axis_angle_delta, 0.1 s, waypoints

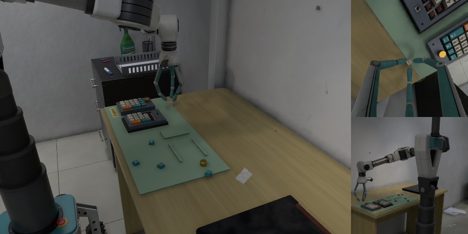R 603 71 39, 0 1 -100, -45 89 1, 26, tips 0 -19 199, 17 10 200, -17 10 200. Base. Camera 222 -960 528, 32 82 -47, 93 -37 -2

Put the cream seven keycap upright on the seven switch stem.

position: 0.1 -0.1 -0.1; rotation: -0.02 -0.02 -1.00 7.9; gripper: 2.6; thumb: 0.0 0.0 0.0; index: 0.0 0.0 0.0; middle: 0.0 0.0 0.0
base: 0.0 0.0 0.0
